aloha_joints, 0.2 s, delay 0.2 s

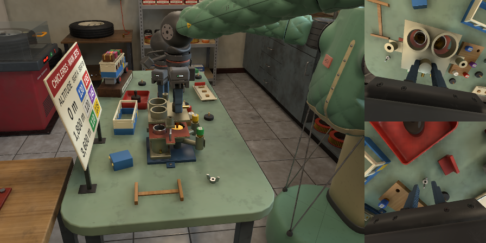R joints 98 30 -97 96 -84 85 -87, 802 -36 48, 0 0 -100, -44 -90 0, 32. L joints -47 140 44 103 119 -70 46, 778 260 148, 0 0 -100, 2 -100 0, 30. Torso joints 509. Base. Camera 854 1016 496, -10 -88 -46, -99 11 1
[-0.816, 2.445, 0.765, 1.797, 2.072, -1.226, 0.798, 0.27, 1.703, 0.518, -1.699, 1.684, -1.473, 1.488, -1.526, 0.29, 0.509, 0.000, 0.000, 0.000]

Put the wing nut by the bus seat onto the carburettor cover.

[-0.822, 2.448, 0.759, 1.801, 2.060, -1.213, 0.804, 0.18, 1.703, 0.518, -1.699, 1.684, -1.473, 1.488, -1.526, 0.29, 0.509, 0.000, 0.000, -0.001]
